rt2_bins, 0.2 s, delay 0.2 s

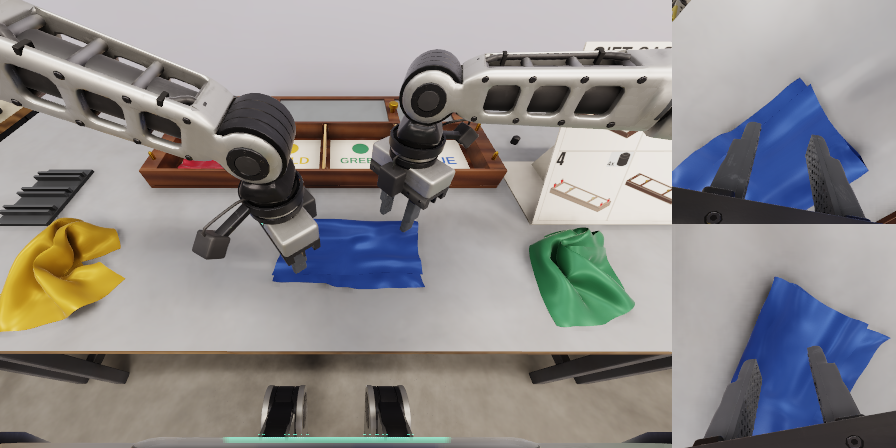R 403 -103 67, -4 1 -100, -81 -59 3, 38. L 329 70 64, 4 0 -100, 81 59 3, 38. Base. Head 0 52. Camera 115 0 413, 61 0 -79, 0 -100 0

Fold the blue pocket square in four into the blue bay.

0 135 135 128 130 130 156 166 125 122 128 126 126 156 160 128 128 128 128 128
